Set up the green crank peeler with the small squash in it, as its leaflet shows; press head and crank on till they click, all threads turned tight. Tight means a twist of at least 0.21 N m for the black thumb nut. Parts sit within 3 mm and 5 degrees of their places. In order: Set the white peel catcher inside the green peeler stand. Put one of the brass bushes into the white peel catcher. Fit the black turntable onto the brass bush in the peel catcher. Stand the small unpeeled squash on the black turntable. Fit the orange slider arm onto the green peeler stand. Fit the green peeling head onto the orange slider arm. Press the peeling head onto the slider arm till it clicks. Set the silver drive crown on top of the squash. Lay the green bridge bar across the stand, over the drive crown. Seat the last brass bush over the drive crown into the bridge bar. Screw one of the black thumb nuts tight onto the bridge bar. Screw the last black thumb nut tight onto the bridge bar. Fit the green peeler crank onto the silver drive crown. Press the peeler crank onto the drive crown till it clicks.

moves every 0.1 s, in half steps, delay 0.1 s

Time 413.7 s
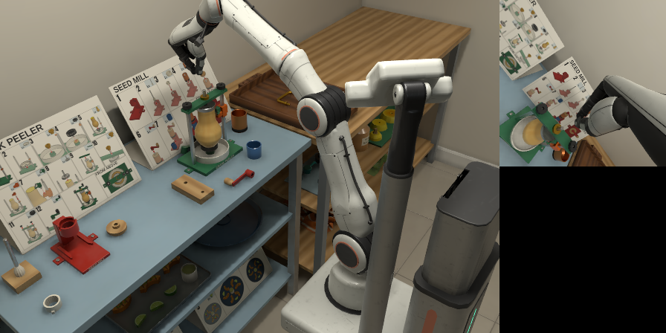C536 R451668602512596527411498546000t521555677i524572678m509561598r486557588l470557580e535650502

R511506486528496483500m500501504r499501503
R504504488532498484500m500500505l500499503
R502508491533498482500r500500503l501499502
R502510491530498483500l501499502
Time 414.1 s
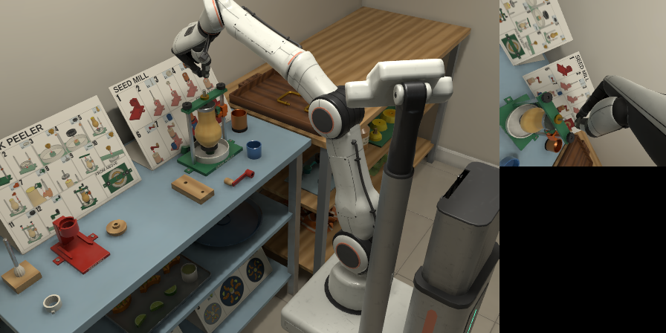C536 R455670600521588544410500543000t521554677i524571678m509562601r486558590l470557581e541646492

R500518493521498488500t500503499m500500501
R502526494514498495500
R504528498507498498500
R503524500
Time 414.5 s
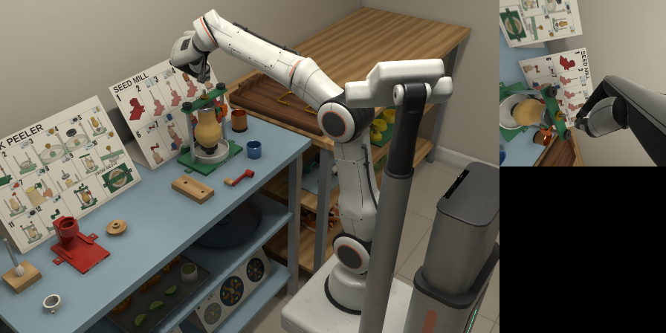C536 R455673600528577558409501542000t521554677i524571678m509562603r486557591l470556583e545644486

Rt500504498
R503502500m500500499
Rr500500499l500500499
Rt500505498i500502500m500500498r500500498l500501498
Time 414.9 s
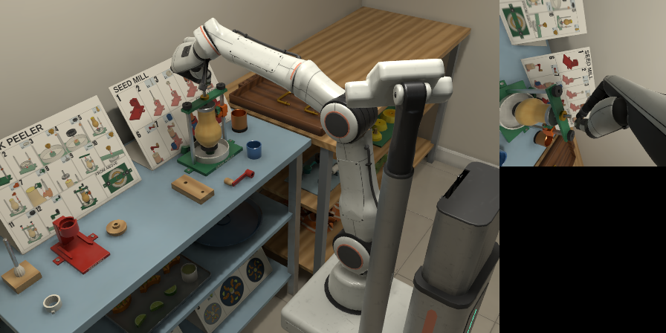C536 R455677600528576559409501542000t521554676i524571678m509562603r486557591l470556583e546644485

R501500498m500500497r500501497l500501497
R498506499m500500496r500501497l501501497
R494514501r500501497
R497520500501500498500m500500498
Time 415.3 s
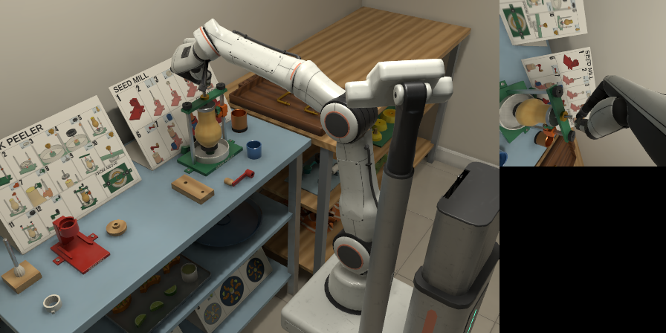C536 R455678600528576559409501542000t521553676i524570678m509562599r486558588l470557579e546644485

R500524500t500504499i500503500l500500499
R501524498
R501524498i501500500m500500499r500500499
R503530500t501507498i501497498m500500501r500500501l501500501
